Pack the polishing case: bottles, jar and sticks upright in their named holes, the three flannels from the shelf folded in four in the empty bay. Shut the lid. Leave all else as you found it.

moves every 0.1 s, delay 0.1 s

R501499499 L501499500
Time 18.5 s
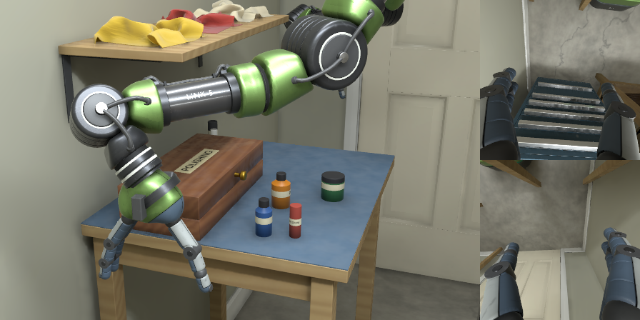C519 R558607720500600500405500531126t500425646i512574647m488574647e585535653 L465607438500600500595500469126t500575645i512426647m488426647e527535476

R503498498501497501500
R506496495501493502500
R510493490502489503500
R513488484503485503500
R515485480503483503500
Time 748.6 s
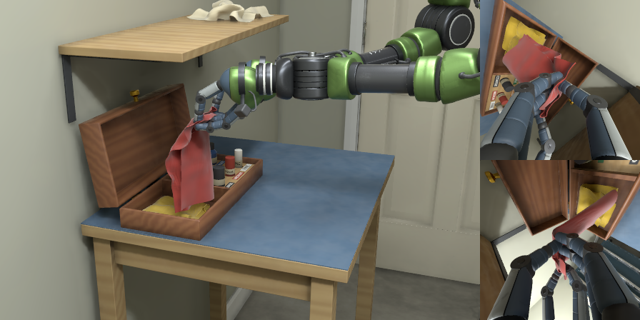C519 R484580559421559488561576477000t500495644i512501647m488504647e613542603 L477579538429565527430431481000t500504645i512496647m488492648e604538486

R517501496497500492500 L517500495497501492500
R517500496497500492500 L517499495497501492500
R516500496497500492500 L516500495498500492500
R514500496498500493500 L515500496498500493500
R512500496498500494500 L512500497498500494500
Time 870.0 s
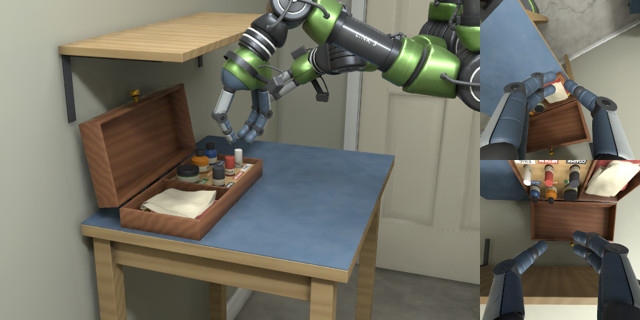C519 R508577583420553529472510405039t500471646i512528647m488528646e615553604 L495577503489599511417497444012t500515645i512486647m488486647e597551499

R502525500e500526500 L502526500e500526500
R502525500e500526500 L502525500e499526500
R502524500e500526500 L501524500e499526500
R501520500e500526500 L501520500e497526500
R501512500e500519500 L501512500e497520500
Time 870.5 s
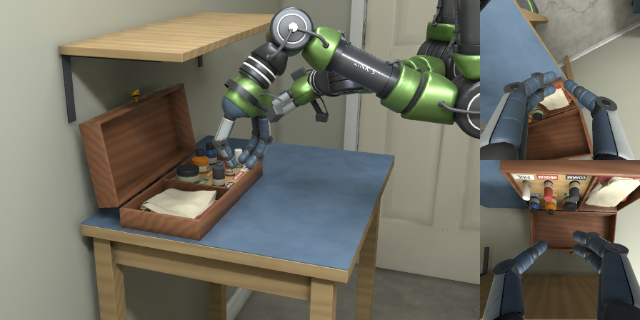C519 R509588583420553529472510405039t500471646i512528647m488528646e615564604 L495588503489599511417497444012t500515645i512486647m488486647e597563499

hold
hold
hold
R493498500500500502500
R484494500500501505500
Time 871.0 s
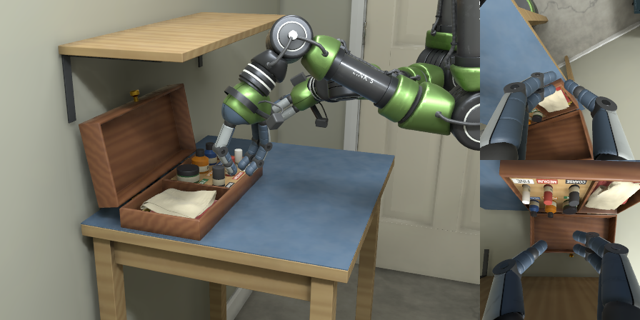C519 R508589583420553529472510405039t500471646i512528647m488528646e615567604 L495589503489599511417497444012t500515645i512486647m488486647e596565499

R473490500501501509500
R466487500501502511500
R462487500501502512500
R461486500501502512500
R460485500501501512500
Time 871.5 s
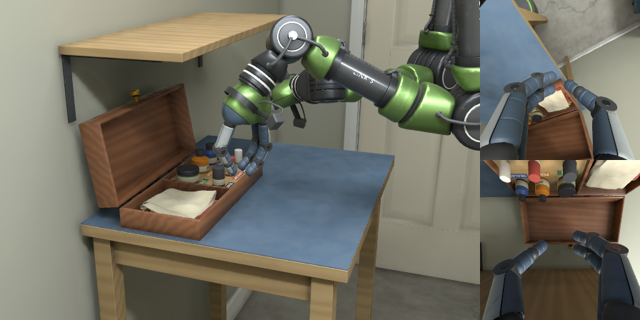C519 R493584583414540532468506405039t500471646i512528647m488528646e606566598 L495590503489599511417497444012t500515645i512486647m488486647e596565499

R460485500501501512500
R460486502501501511500
R460488503501501510500
R460490505501501508500
R460492506501501507500
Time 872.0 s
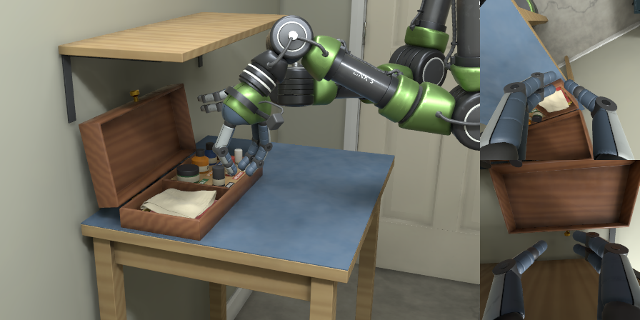C519 R475578583409525534466502406039t500471646i512528647m488528646e594563592 L495590503489599511417497444012t500515645i512486647m488486647e596565499

R459494508501500506500
R459495509500500505500
R459495510500500504500
R460495510500500504500
R462496510501500503500
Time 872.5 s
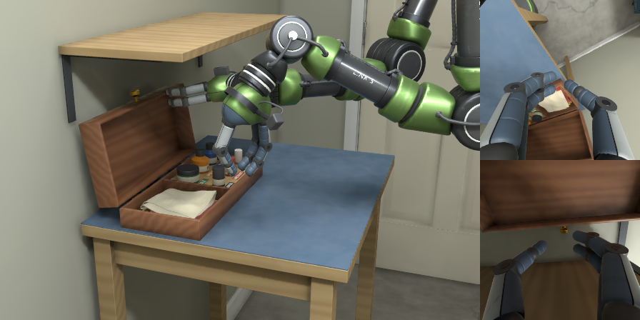C519 R456576587408518534465501406039t500471646i512528647m488528646e580558588 L495590503489599511417497444012t500515645i512486647m488486647e596565499

R466496509501500503500
R472496507
R479497506500500502500
R488498504
R495499502
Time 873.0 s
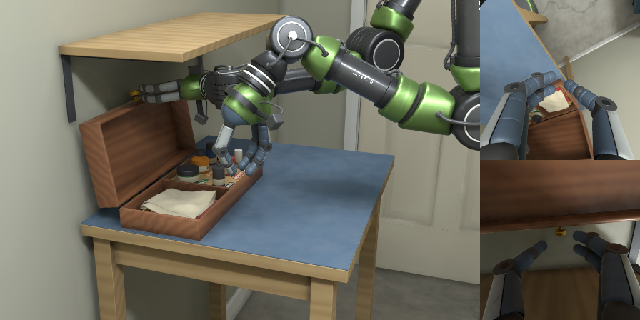C519 R444575590407514535465500406039t500471646i512528647m488528646e569552586 L495590503489599511417497444012t500515645i512486647m488486647e597565499

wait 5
R502499501
hold
hold
R502499501
hold
hold
R500499502t500502500i500498500m500499500
R498500503t500510497i500492498m500492498
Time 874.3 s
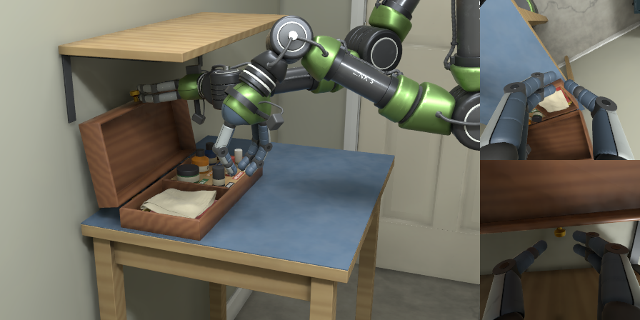C519 R444575590407514535465500406039t500471646i512528647m488528646e569552586 L495590503489599511417497444012t500515645i512486647m488486647e597565499

R496500503t500503500i500498500m500498500
R495500503t500511497i500492498m500492498
R495500503t500500501i500499500m500500501
R495500503t500497501i500501501
R495501503
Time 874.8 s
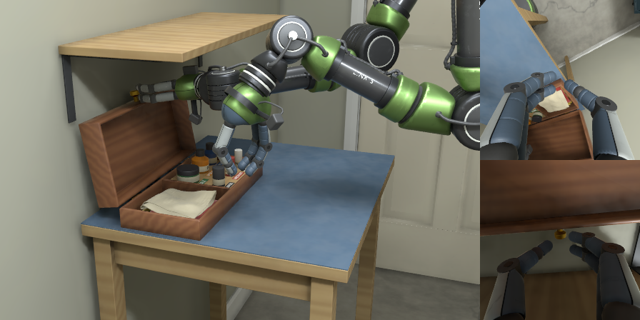C519 R441575591407514535465500406025t500480644i512521645m488522646e566550586 L495590503489599511417497444012t500515645i512486647m488486647e597565499

R495501503
R495501503m500501500
R495501504
R495500504
R495501504
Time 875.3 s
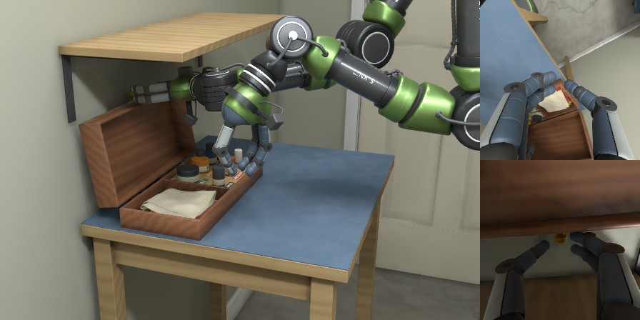C519 R439576592407514535465500406031t500475645i512523647m488524646e563548585 L495590503489599511417497444012t500515645i512486647m488486647e597565499

R496501503
R495500503
R495500503
R496500503
hold
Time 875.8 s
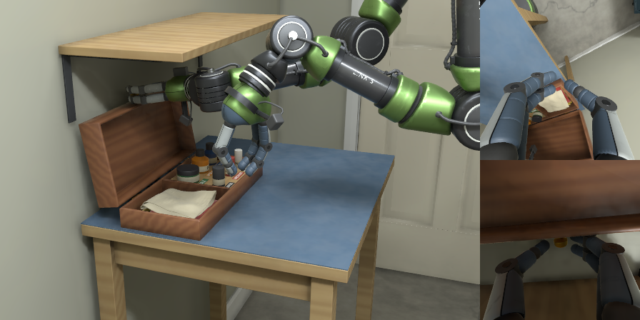C519 R436576593407514535465500406031t500475645i512523647m488524646e560546585 L495590503489599511417497444012t500515645i512486647m488486647e597565499

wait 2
Rt500501500i500498500m500499500
Rt500504500i500495500m500495500
Ri500495500
Rt500504500i500495500m500495500
Rt500504500i500494500m500495500
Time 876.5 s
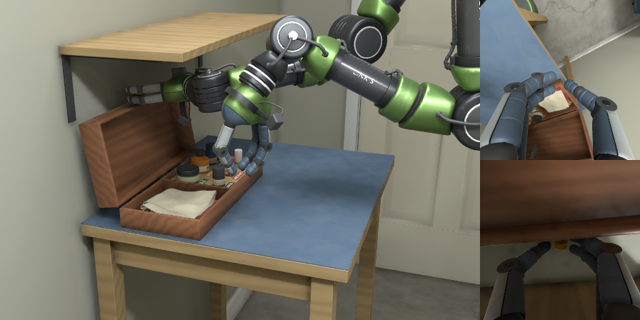C519 R435577593407514535465500406024t500479645i512519647m488520646e560546585 L495590503489599511417497444012t500515645i512486647m488486647e597565499

Rt500504500i500495500m500495500
Rt500504500i500494500m500495500
Rt500504500i500499499m500495500
Rt500504500i500500499m500495500
Rt500499500m500495500
